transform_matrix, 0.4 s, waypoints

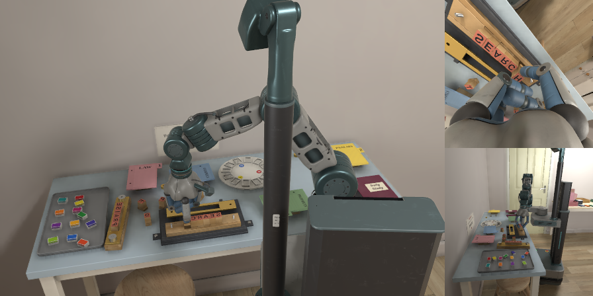R 244 421 77, 7 2 -100, -26 96 0, 0, tips 0 23 128, 17 0 158, 0 -17 94, -20 0 160. Base. Camera -758 192 920, 85 9 -52, 8 -100 -4
matrix: -0.962 -0.264 0.068 0.244 -0.263 0.965 0.022 0.421 -0.071 0.003 -0.997 0.077; gripper: 0.000; thumb: 0.000 0.023 0.128; index: 0.017 0.000 0.158; middle: 0.000 -0.017 0.094; ring: -0.020 0.000 0.160
base: 0.000 0.000 0.000

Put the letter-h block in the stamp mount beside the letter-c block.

matrix: -0.962 -0.264 0.068 0.243 -0.263 0.965 0.023 0.420 -0.072 0.004 -0.997 0.060; gripper: 0.001; thumb: 0.000 0.026 0.125; index: 0.011 0.000 0.156; middle: 0.000 -0.019 0.094; ring: -0.015 0.000 0.158
